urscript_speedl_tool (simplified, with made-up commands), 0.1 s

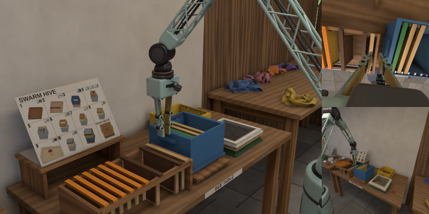R 8 628 1467, 1 100 1, 68 -2 73, 25. Base. Camera 874, 0 34 94, 100 1 0

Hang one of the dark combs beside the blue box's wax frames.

speedl(in_tool([-0.034, -0.227, 0.056, 0.00, 0.00, 0.00]), a=5)
rq_move(219)
set_base([0.000, 0.000, 0.00])
